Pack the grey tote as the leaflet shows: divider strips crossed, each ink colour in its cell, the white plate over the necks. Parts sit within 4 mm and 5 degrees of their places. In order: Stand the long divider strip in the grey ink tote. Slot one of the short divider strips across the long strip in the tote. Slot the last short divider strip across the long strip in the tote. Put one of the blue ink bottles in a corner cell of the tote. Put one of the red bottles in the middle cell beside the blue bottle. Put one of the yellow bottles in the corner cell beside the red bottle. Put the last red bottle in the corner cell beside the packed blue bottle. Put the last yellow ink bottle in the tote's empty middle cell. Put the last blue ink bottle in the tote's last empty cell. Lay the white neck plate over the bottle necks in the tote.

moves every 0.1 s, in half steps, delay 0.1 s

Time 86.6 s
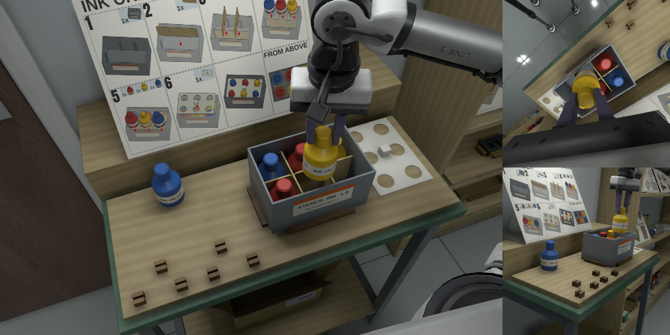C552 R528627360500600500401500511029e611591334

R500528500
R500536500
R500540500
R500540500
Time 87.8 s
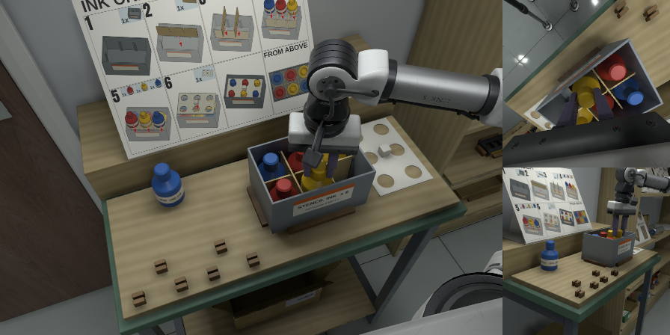C552 R528651360501600500401500511029e614602335

R500524500
R500516500500500500510
R499508498500500500508
hold
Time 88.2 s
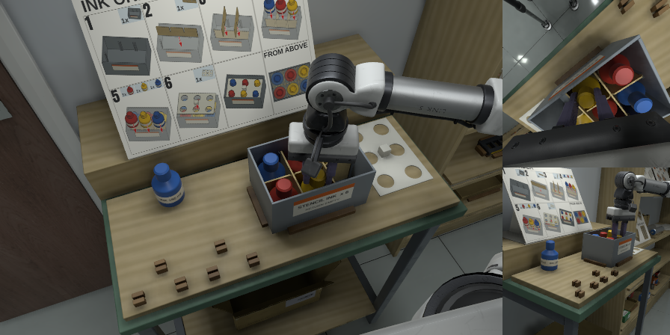C552 R528656360500600500401500511029e614605336

hold
hold
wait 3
R500488500
R498472501
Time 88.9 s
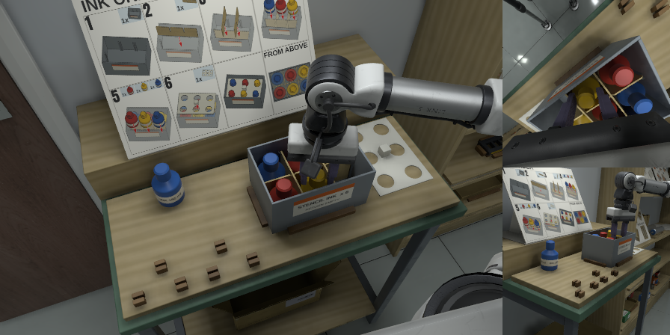C552 R528656360501600500401501511037e614605336

R491444502
R478428501500500500503
R446438505
R412464508500500500506
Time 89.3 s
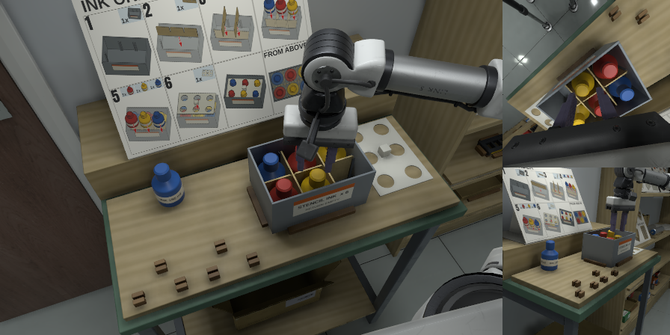C552 R525644360500600501401500511037e612600337

R391486511
R386496510
R387500509
R387500509501500502505
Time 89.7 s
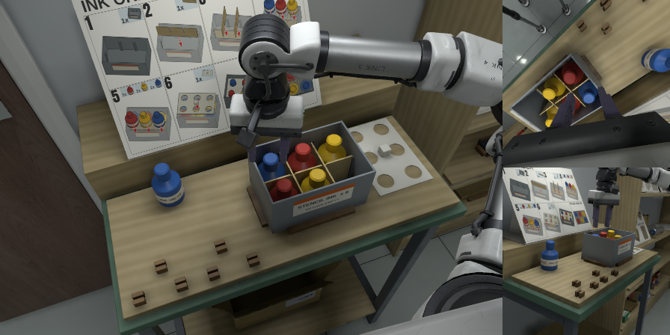C552 R502641362501600500401501511043e593594348

R386500510
R387500512500500500503
R387500512
R388502511
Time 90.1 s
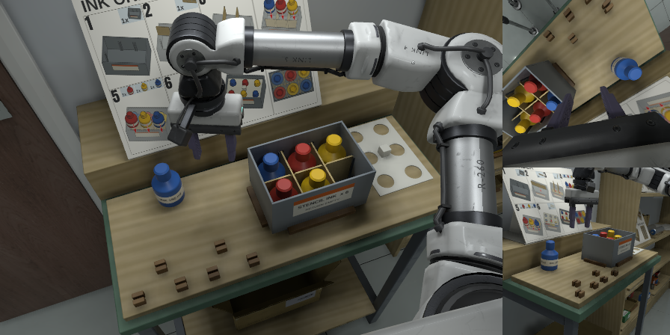C552 R479641365501600500401501511051e570592356

R391508511
R400516510
R430528507
R464536505501500502503
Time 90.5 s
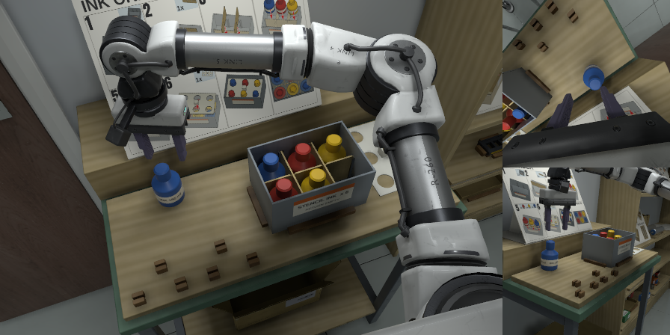C552 R457643366501600500401501511051e548593358

R488528504
R497514502
hold
hold
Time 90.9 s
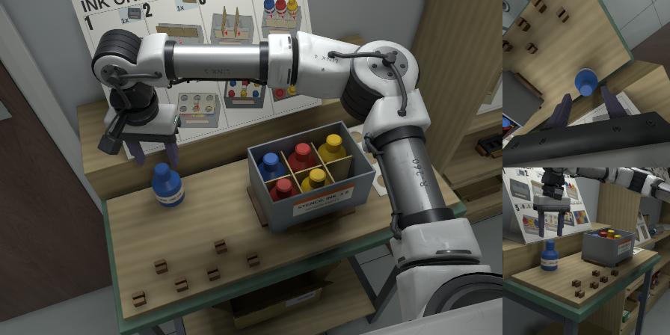C552 R454648367501600501401501511054e543596358

hold
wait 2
R500510500500500500497
R500520500500500500491
R500534500
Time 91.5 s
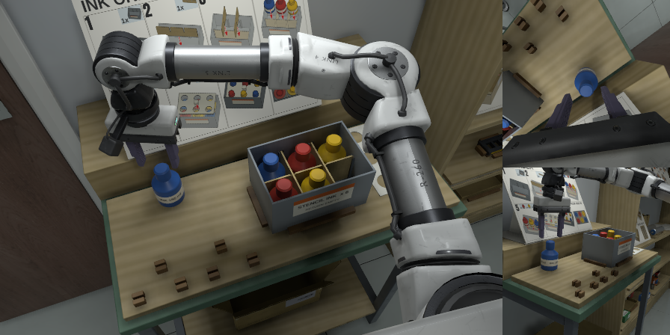C552 R454649367501600501401501511054e543596358

R500540500500500500488
R500536500
R500526500
R500514500
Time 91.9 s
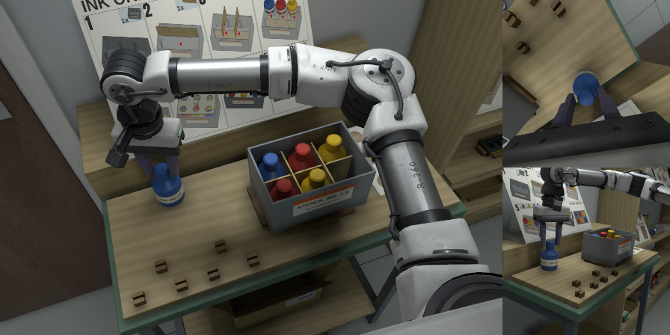C552 R454656367501600501401501511042e544599359

hold
hold
R500498500498500501460
R500498500498500501460
R500500500500500500460
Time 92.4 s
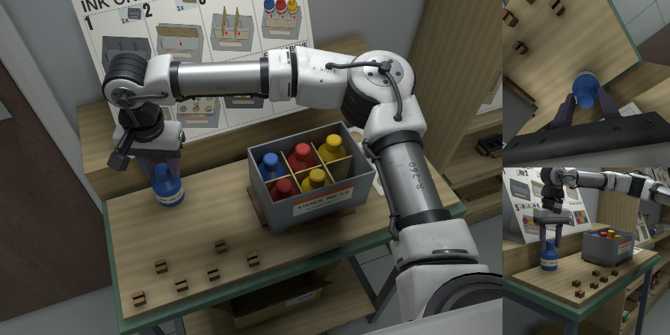C552 R454657367501600500401501511042e544600359

hold
R500500500500500500468
hold
hold
hold
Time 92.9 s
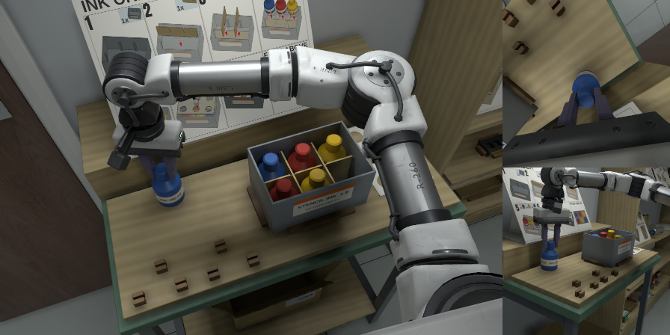C552 R454657367500600500401500511029e544600359

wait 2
R500488500
R502472499
R506446498
R514424499
R532412499
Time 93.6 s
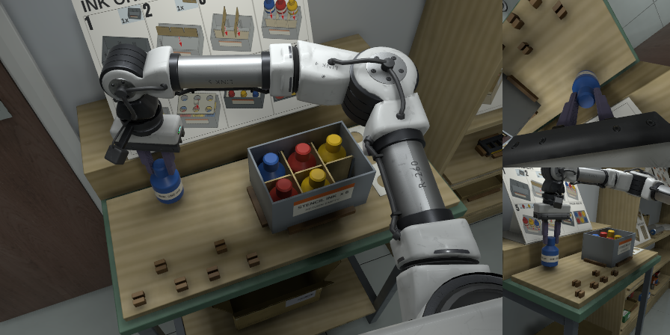C552 R455652367500600500401500511029e544598359

R550412500
R572422499
R586436498
R596454498
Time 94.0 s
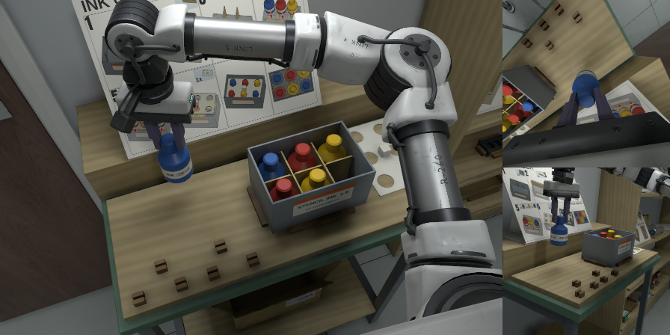C552 R464634367500600500401500511029e553589357

R602468499
R609480499
R610490498
R610496498
